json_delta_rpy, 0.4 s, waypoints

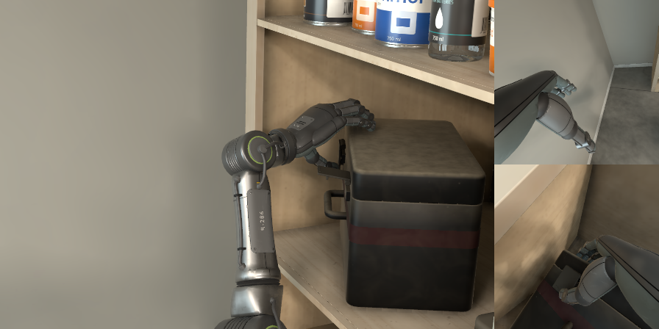R 866 -417 200, 71 -42 -56, 48 -28 83, 86, tips 26 12 148, 25 115 148, 5 116 149, -15 113 144, -33 103 129. L 344 567 329, 0 0 -100, -100 0 0, 114, tips 18 13 147, 25 -124 148, 5 -125 149, -15 -125 145, -33 -123 122. Camera -608 -831 631, 88 37 -30, 39 -92 1

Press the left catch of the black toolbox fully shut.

{"right": {"position": {"x": 9.3, "y": -11.0, "z": -32.5}, "rotation": {"roll": -3.3, "pitch": 1.2, "yaw": -0.5}, "grip": 0.62, "thumb": {"thumb_x": -8.7, "thumb_y": 6.0, "thumb_z": -0.1}, "index": {"index_x": 0.2, "index_y": -19.7, "index_z": 1.7}, "middle": {"middle_x": 0.4, "middle_y": -17.5, "middle_z": -0.2}, "ring": {"ring_x": -0.2, "ring_y": -0.5, "ring_z": 1.0}, "little": {"little_x": 0.8, "little_y": -1.8, "little_z": 0.8}}, "left": {"position": {"x": 3.5, "y": -3.2, "z": 0.7}, "rotation": {"roll": 0.0, "pitch": 0.1, "yaw": 0.0}}}
